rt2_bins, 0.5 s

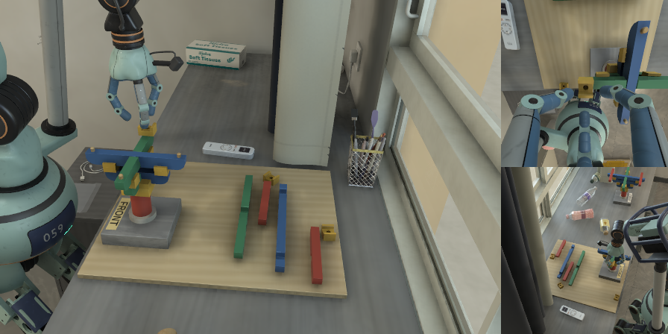R 250 101 1040, 2 2 -100, -20 -98 -3, 44, tips 0 -27 147, 30 17 147, -24 14 147. Base. Camera 801 -591 1466, -33 77 -54, 91 41 3

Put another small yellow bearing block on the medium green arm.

0 149 147 140 128 127 188 184 128 128 128 127 128 128 128 128 128 128 128 128
